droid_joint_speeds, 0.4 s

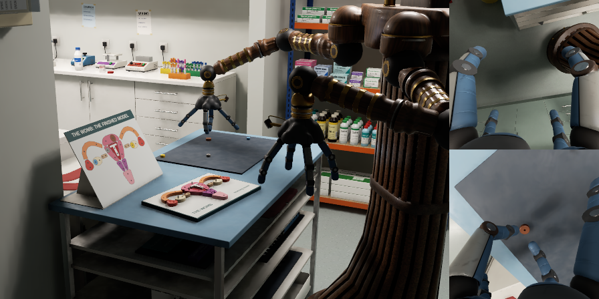R joints 79 93 -118 71 103 -65 -81, 563 -792 66, 0 0 -100, 36 93 0, 36, tips 0 -28 179, 146 0 157, 0 28 179, -146 0 157. L joints 86 78 -83 130 85 -103 132, 479 430 235, 0 0 -100, -2 -100 0, 195, tips 0 110 179, 110 0 179, 0 -110 179, -110 0 179. Torso joints 399. Base. Camera 963 1904 774, -17 -94 -29, -98 17 1

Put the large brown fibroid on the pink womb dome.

[-0.01, -0.02, 0.00, -0.01, -0.02, 0.01, 0.00, 0.82, 0.000, 0.000, 0.000, 0.000, 0.000, 0.000, 0.000, 0.000, 0.000, 0.000, 0.000, 0.000, 0.00, 0.00, 0.00, 0.00, 0.00, 0.00, 0.00, 0.00, 0.000, 0.000, 0.000, 0.000, 0.000, 0.000, 0.000, 0.000, 0.000, 0.000, 0.000, 0.000, 0.000, 0.000, 0.000, 0.000]
